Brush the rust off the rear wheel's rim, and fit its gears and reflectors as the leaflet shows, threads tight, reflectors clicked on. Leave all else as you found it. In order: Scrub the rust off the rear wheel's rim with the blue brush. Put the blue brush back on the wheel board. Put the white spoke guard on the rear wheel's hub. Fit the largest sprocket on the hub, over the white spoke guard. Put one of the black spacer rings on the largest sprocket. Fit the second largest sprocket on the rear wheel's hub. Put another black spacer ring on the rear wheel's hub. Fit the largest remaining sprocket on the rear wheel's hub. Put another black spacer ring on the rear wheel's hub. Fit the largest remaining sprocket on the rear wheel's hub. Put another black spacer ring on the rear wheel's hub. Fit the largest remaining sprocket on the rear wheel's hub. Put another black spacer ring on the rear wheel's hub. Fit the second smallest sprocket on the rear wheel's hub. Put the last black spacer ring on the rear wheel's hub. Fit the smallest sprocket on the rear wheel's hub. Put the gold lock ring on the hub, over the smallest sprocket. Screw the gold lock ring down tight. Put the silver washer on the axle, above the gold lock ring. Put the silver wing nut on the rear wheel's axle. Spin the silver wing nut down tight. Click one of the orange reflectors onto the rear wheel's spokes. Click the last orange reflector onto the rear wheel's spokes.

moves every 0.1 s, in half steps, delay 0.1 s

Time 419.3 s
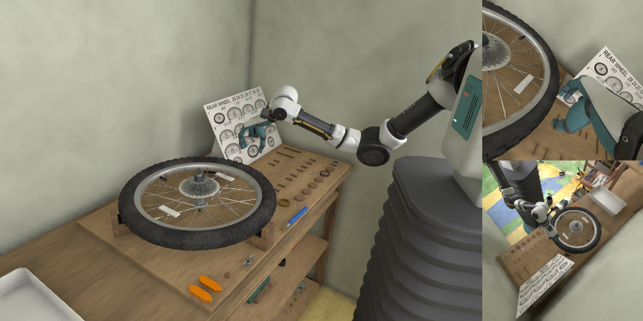C527 R521630537500600500419500558052t515513624i524580625m507580625r490540566l479539560e613605494

R593534536500526500500
R593532536500524500500
R594536537500524500500
R594536537500526500500
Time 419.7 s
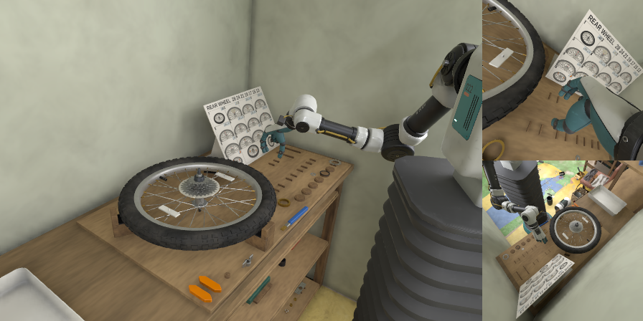C527 R541638545499600500431499572052t515513624i524580625m507580625r490540566l479539560e635603503

R594534537500526500500
R593534536502526499500
R593534536502526499500
R592534537500524500500
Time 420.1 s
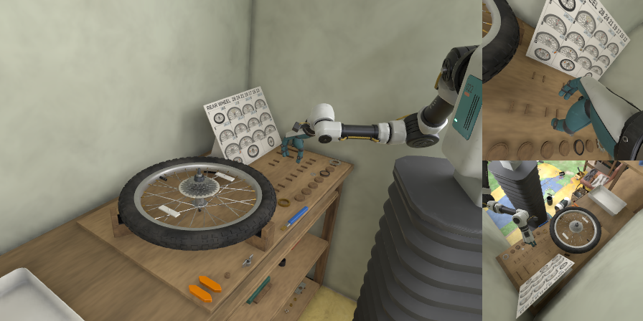C527 R561646553500600501446499584052t515513624i524580625m507580625r490540566l479539560e654593512

R592534537500524500500
R592536537500526500500
R590534535500526500500
R588532535500524500500
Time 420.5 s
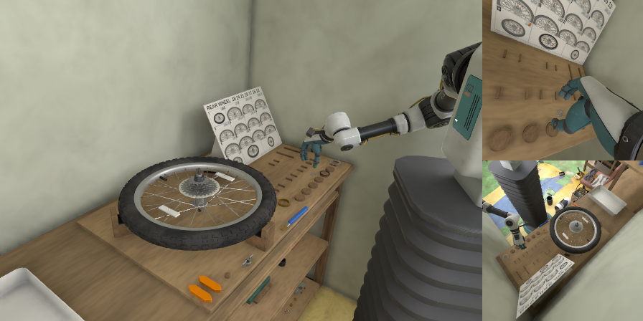C527 R581654561499600501462499592052t515513624i524580625m507580625r490540566l479539560e665578519

R582530534500522500500
R565522527500518500500
R545514517502512499500
R520504507500506497500
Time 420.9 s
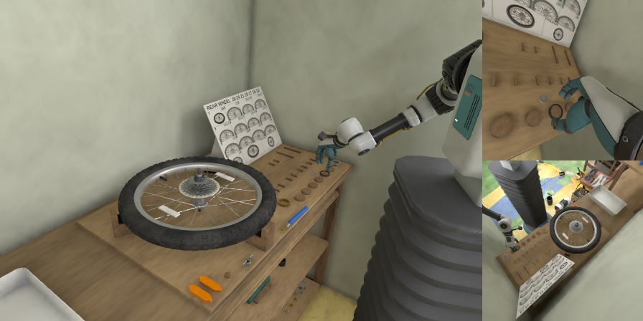C527 R595659567499600501474498597052t515513624i524580625m507580625r490540566l479539560e669570522

R506500501
hold
hold
hold
hold
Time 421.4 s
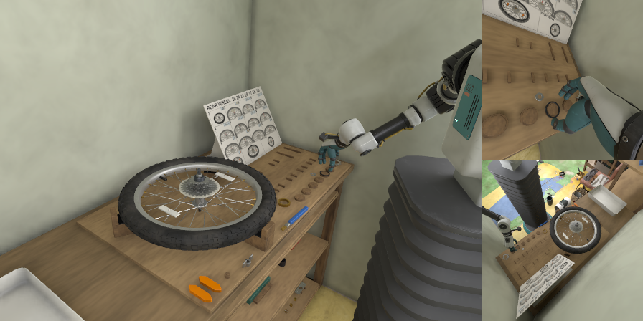C527 R596660568500600501475499597052t515513624i524580625m507580625r490540566l479539560e669570522

hold
hold
hold
R496496498
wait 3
R499510498
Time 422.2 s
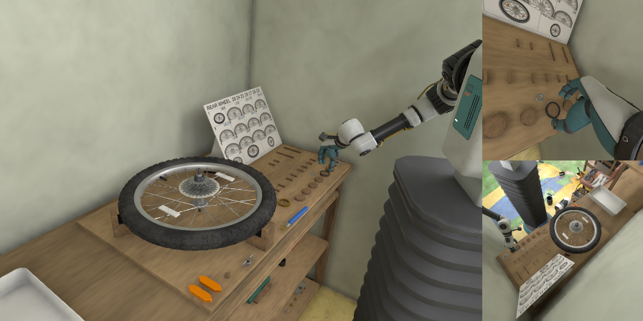C527 R596660568500600501475499597052t515513624i524580625m507580625r490540566l479539560e669570522

R499522498
R499526498
R496524498
R496520498
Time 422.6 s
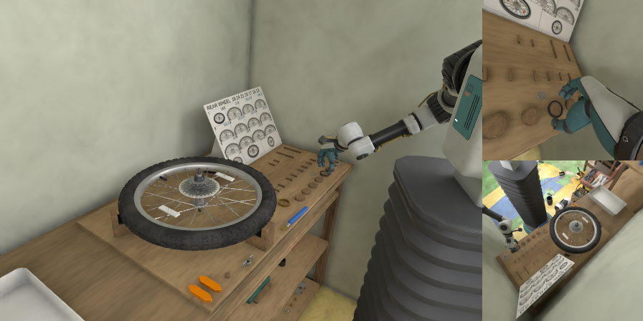C527 R596665568500600501475499597052t515513624i524580625m507580625r490540566l479539560e669580516

R499516498
R499508498
hold
hold
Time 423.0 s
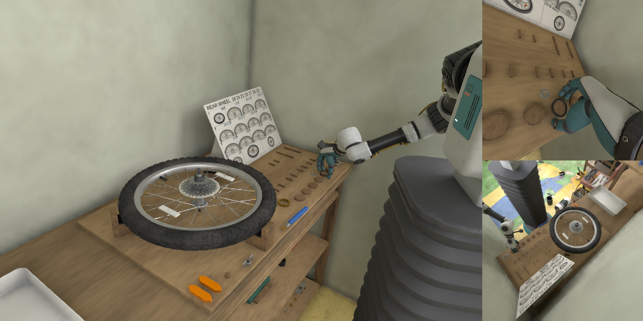C527 R595668568500600501475499597052t515513624i524580625m507580625r490540566l479539560e669584513

Rt500507500i500494500m500494500
Rt500513500i500488500m500488500
Ri500488500m500488500
Rt500505499i499498499m500498499r500500499
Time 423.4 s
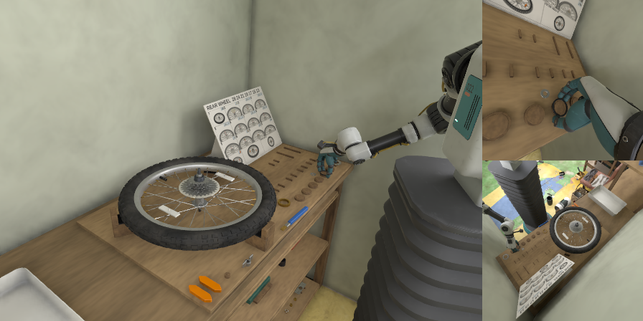C527 R595668568500600501475499597037t515520625i524572626m507572626r490540566l479539560e669584513

Rt501511497i499498498m500498498r500500497l500500498
R499498498t502519495i499495498m499495497l501500497
R499496498i499493499m499493498r500500497
R499480498i499491499m500491498r500500497l501501497
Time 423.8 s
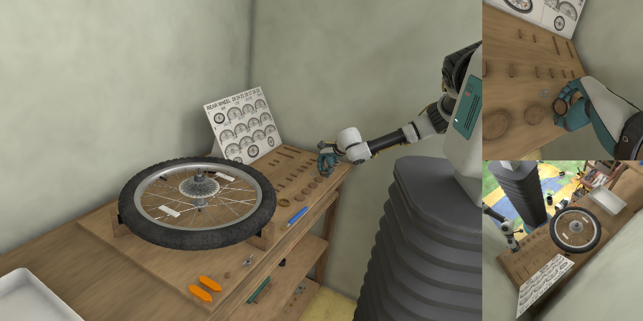C527 R595668567500600501475499597035t515523624i524573625m506573625r490540563l479539557e669584513

R496464498500502500500t501516497r500500497
R488456497r500500497l500500498
R474452492500504500500r500500497l500500498
R452450486500510500500
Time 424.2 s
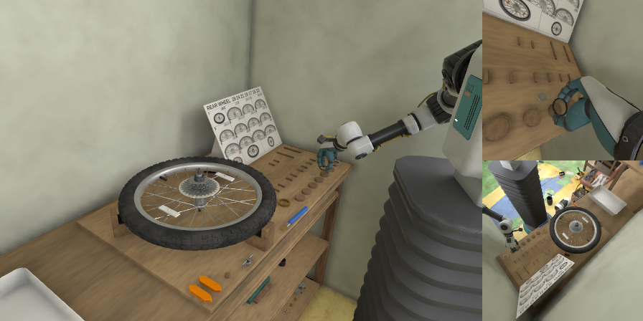C527 R593660567500600501476499597035t515522624i524572625m506573625r490540560l479540554e668575520

R430450482500514500500t500517496r500501498l500501498
R417450479500516500500
R412450478500518500500
R415450478499518498500t501517496r499501499l500501499
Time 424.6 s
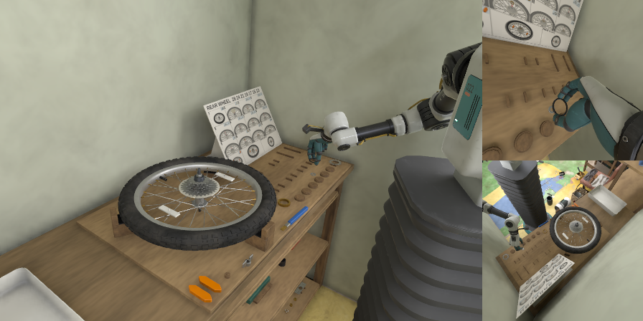C527 R577650563499600501488499599035t514522624i524572625m506573625r491541558l479541552e658588515

R415450478500518500500
R415450478502516499500
R415450478502516499500r500501499l500501499
R417450479502516499500
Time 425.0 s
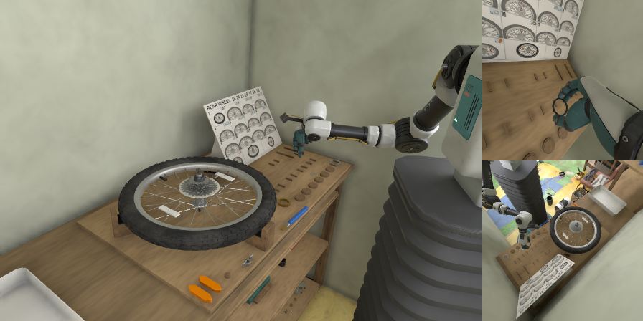C527 R559640559500600501500499600035t514522624i524572625m506573625r490542557l478542552e635602504

R424454481500516500500
R441464484500512500500
R460474490500508500500
R481484494
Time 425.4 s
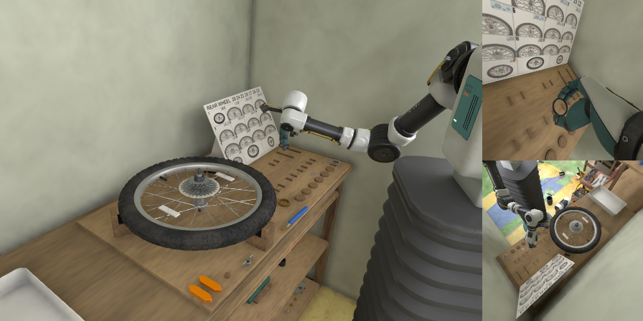C527 R546632556500600500510499600035t514522624i524572625m506573625r490542556l478542551e615604497

hold
hold
hold
R500496497
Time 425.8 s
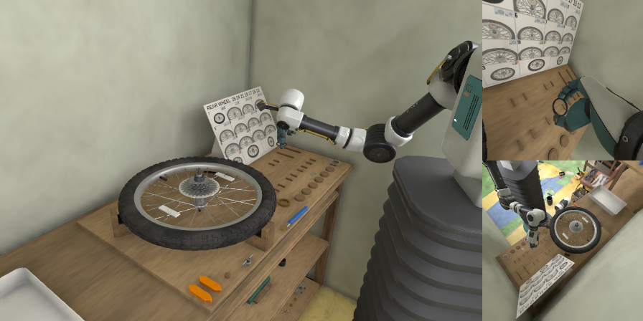C527 R545632556500600501510499599035t514522624i524572625m506573625r490542556l478542551e614604497

R500496497
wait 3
B500500508
B500499522
B501499537
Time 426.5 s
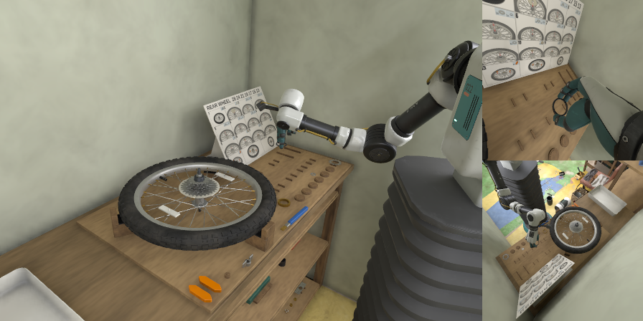C527 R543632554500600501508499600035t514522624i524572625m506573625r490542556l478542551e612604497

B501499550
R499498498 B501498561
B502498568
B502498572
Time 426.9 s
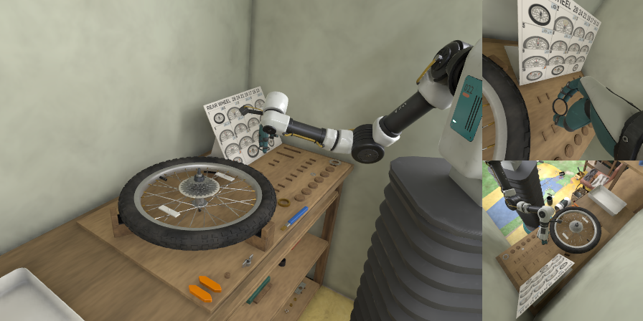C527 R521632540500600501493499600035t514522624i524572625m506573625r490542556l478542551e597604493

B501498572
B501498568
B501498560
B501498548
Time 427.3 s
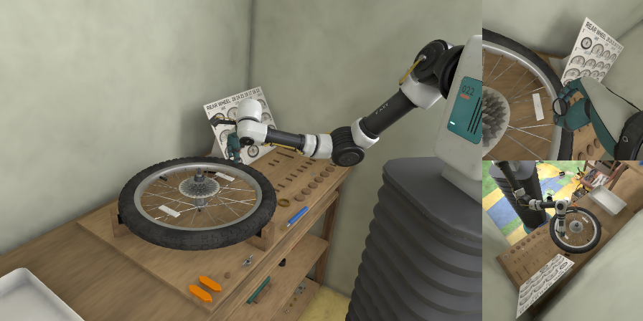C527 R496632515500600501472499596035t514522624i524572625m506573625r490542556l478542551e580604486

R504496499 B501499536
B501500521
hold
Rt503517496r500501499
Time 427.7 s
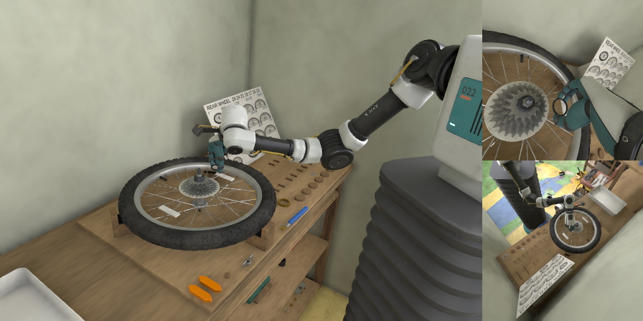C527 R486632503500600501463499593035t514522624i524572625m506573625r490542556l478542551e574604482

hold
hold
hold
hold
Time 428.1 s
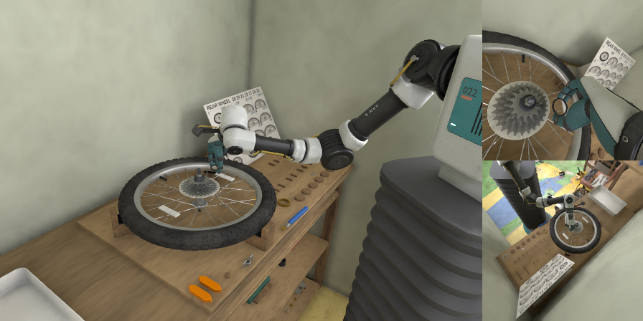C527 R487632503500600501463499593035t516522624i524572625m506573625r490543556l478542551e575604482

R494482491500502500500
R485466484500504500500t500517496
R471452472500508500500
R462450464500512500500
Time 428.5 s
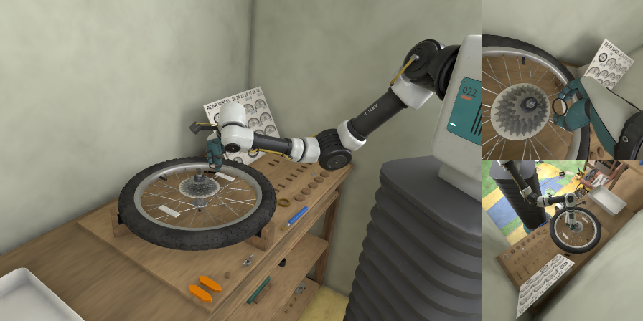C527 R484628501500600500465500594035t516522624i524572625m506573625r490543556l478542551e569602478

R452464455502514500500
R450488453502514500500
R466516467
R488532486
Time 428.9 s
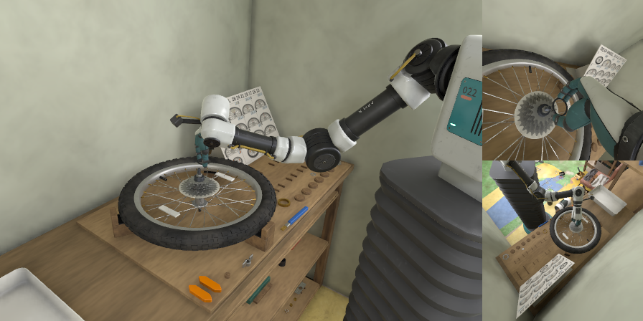C527 R474623492500600501475499597035t515522624i524572625m506573625r490543556l478542551e558597465

R502536500
R504530501
R504516499
R504504497500502502500
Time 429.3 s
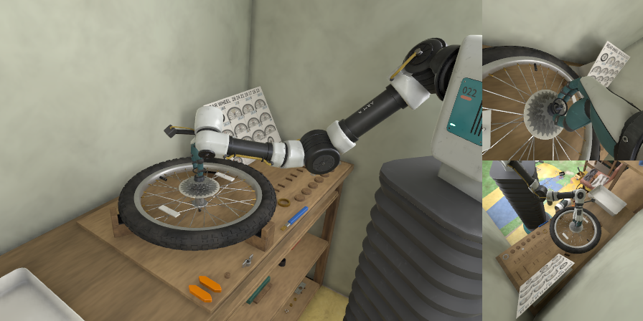C527 R473631492500600501475499597035t515522624i524572625m506573625r490543556l478542551e559598464

hold
R502496498500500500500
hold
hold
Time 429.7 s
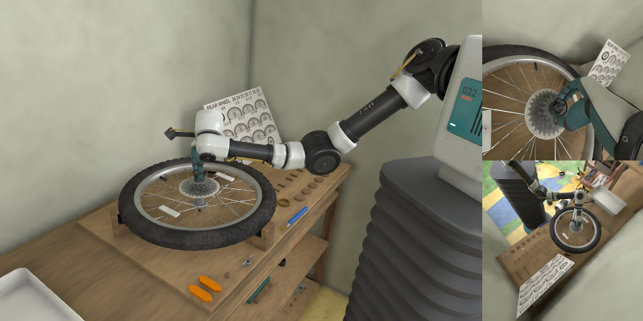C527 R473631492500600501475499597035t515522624i524572625m506573625r490543556l478542551e559598464

hold
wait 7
R504504497
R504514497
R502516498
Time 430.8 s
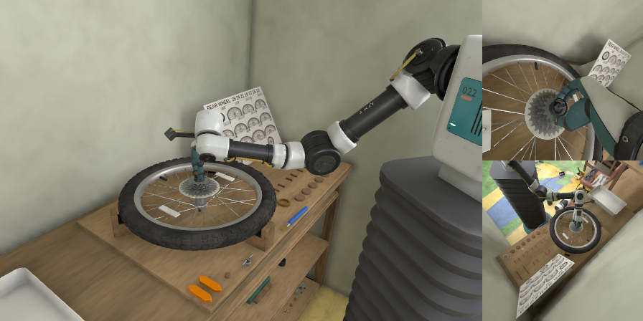C527 R473633492500600501475499597035t515522624i524572625m506573625r490543556l478542551e560599464

R502510500
R502508500
R504506499
R504502497
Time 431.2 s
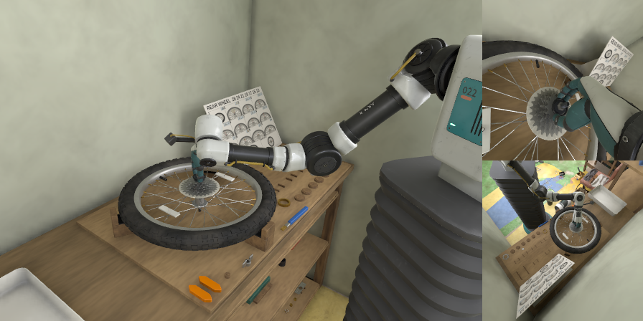C527 R473635492500600501475499597035t515522624i524572625m506573625r490543556l478542551e560599464

Rt499517496
hold
hold
Rt500512497i499494499m500494498
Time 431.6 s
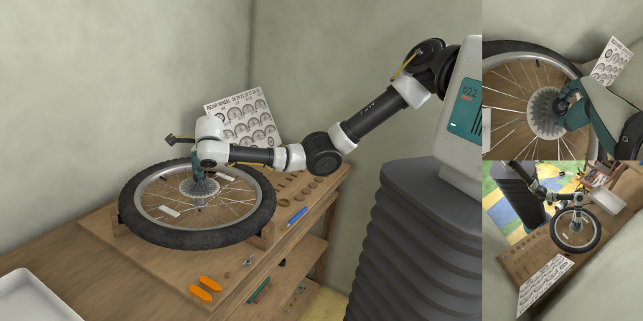C527 R473635492500600501475499597035t514523624i524572625m506573625r490543556l478542551e560599464

Rt501503500i500498500m500498500
Rt501499500i500501500m500501500
Rt501497500i500504500m500503500
Rt501494500i500506500m500505500r500500501
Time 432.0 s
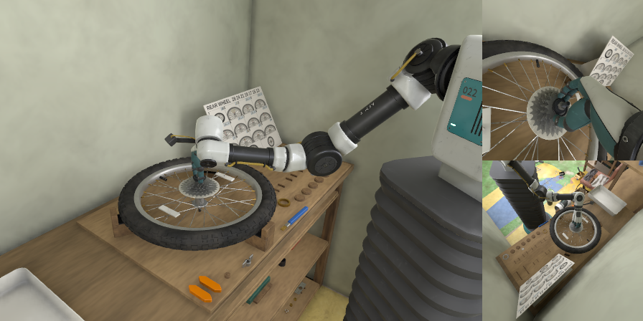C527 R473635492500600501475499597039t514521624i524574625m506575625r490543556l478542551e560599464

Rt501492500i500508500m500508500r500499502l500500503
Rt501491500i499507500m500507500r500498506l500499504
R502498500t500496500i499505500m500506500r500499504l501497506
R502494500t500499500i499500500m500504500r500499506l500498503
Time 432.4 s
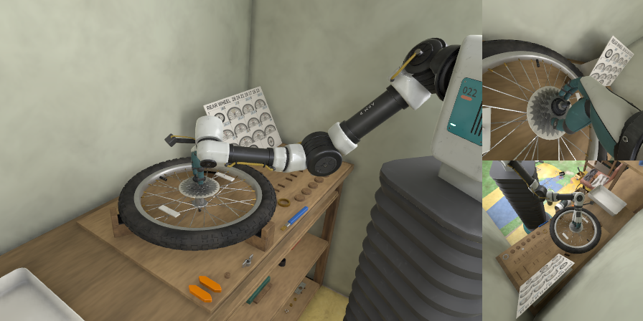C527 R473636492500600501475499597055t515512624i523582625m506582625r490541560l478541555e560599464

R502480500t500501500i500498500m500501500r500499505
R502462500m500497500l500500502
R502448498
R504442497m500497500r500500501
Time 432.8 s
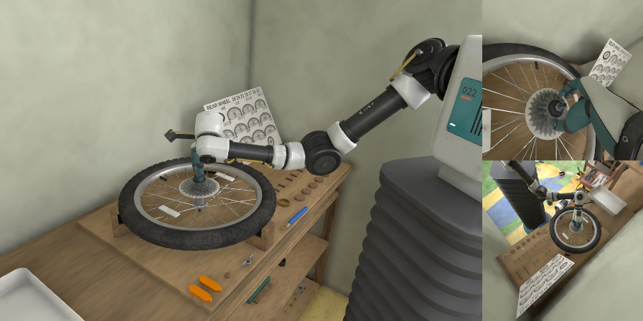C527 R473630492500600501475499597053t515513624i523580625m506581625r490540565l478540558e559598464

R502450498l501500501
R502464500
R502480500
Rl500499501
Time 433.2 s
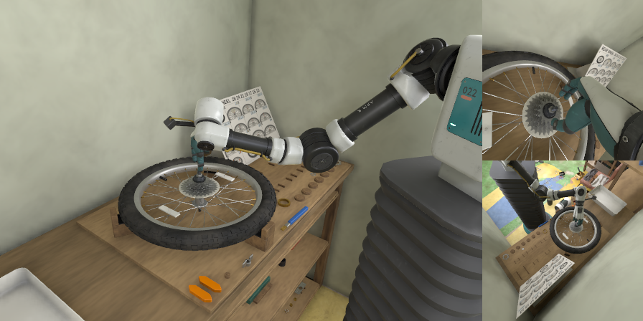C527 R473623492500600501475499597052t515513624i523580625m506580625r490540566l479540559e558597465

hold
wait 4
B500501499
B499504490
B497509474
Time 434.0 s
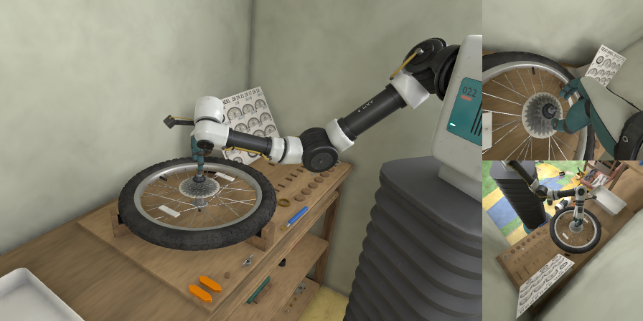C527 R474623492500600501476499597052t515513624i523580625m506580625r490540566l479539559e558596465

B495515458
B493521445
B493524437
B493526432
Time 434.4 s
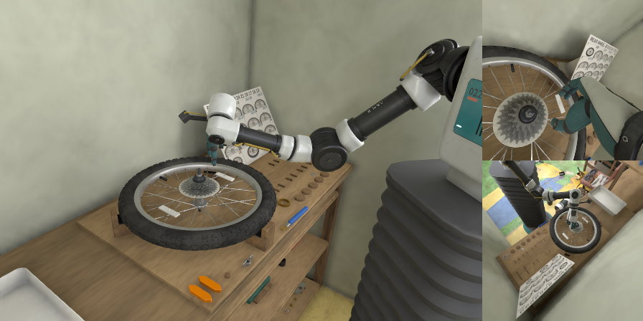C527 R490623506500600501489499599052t515513624i523580625m506580625r490540566l479539559e572597468

B493525433
B493522439
B494517452
B496512466
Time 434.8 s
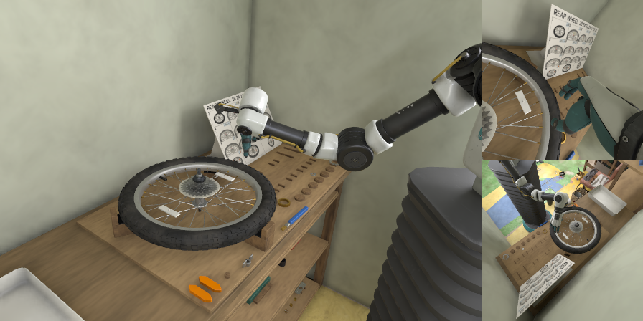C527 R516622521500600501508499600052t515513624i523580625m506580625r490540566l479539559e588596469

B498507483
hold
hold
hold
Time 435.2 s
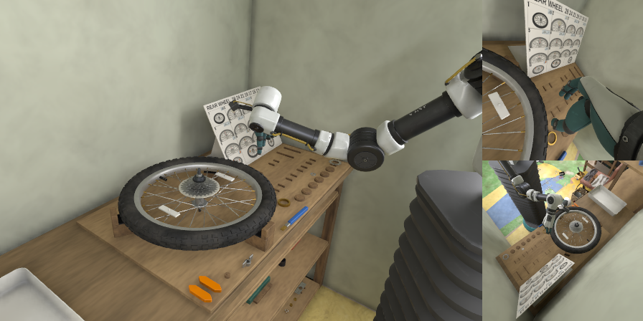C527 R523623524500600501512499599052t515513624i523580625m506580625r490540566l479539559e591596469

hold
hold
R504494495
hold
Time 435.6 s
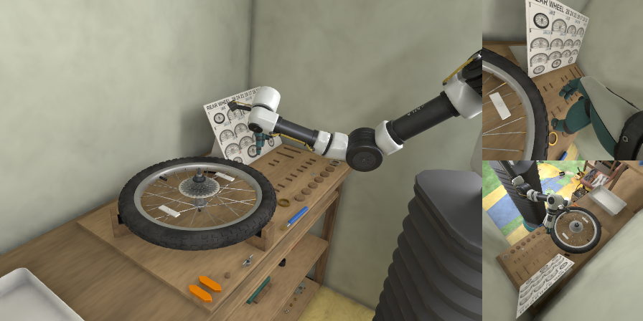C527 R522622524500600501512499599052t515513624i523580625m506580625r490540566l479539559e591597468

hold
R518502510t500498500i500502500m500503500
R535510524500498500500t500492500i500508500m500508500
R556520539
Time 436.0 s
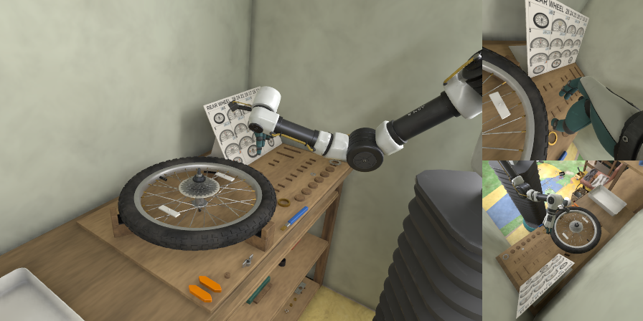C527 R524623525500600501512499599054t515512624i523581625m506582625r490540566l479539559e595598471

R571524549500498500500
R579526556501496502500
R581528559
R581528559500496500500
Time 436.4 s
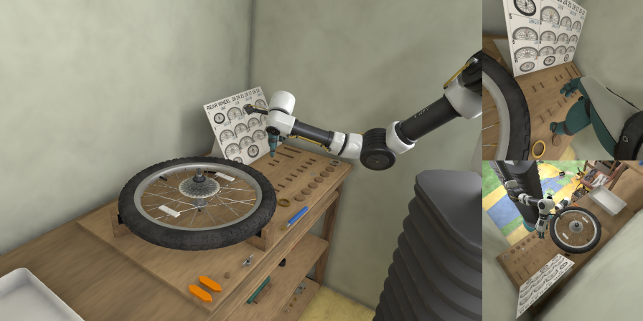C527 R539629537500600501510499600068t515505624i523588625m506588625r490540566l479539559e613600483

R581530559
R581530559500496500500
R581530559
R581528559500496500500
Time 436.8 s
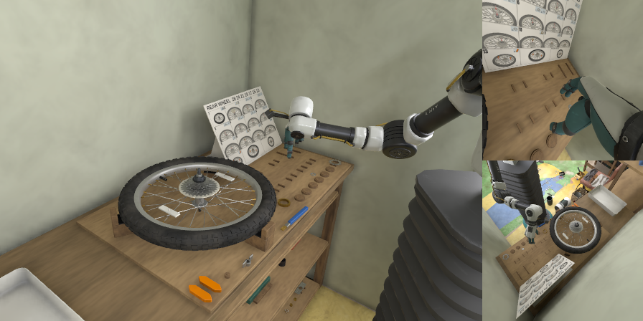C527 R556637550500600501507499600068t515505624i523588625m506588625r490540566l479539559e633594497

R581528559
R581528559500498500500
R579530560500498500500
R579530560502496499500
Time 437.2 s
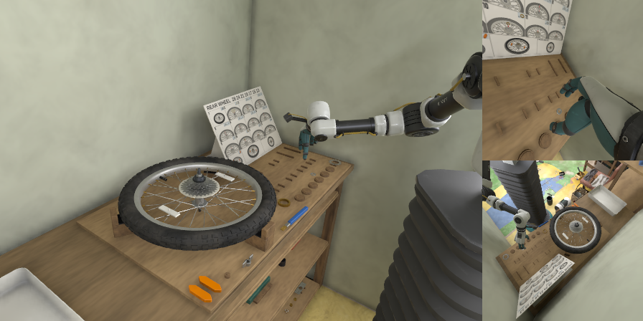C527 R573644563500600501505499600068t515505624i523588625m506588625r490540566l479539559e648580508

R582530561502496499500
R581528559501496502500
R581528559
R580528557500498500500
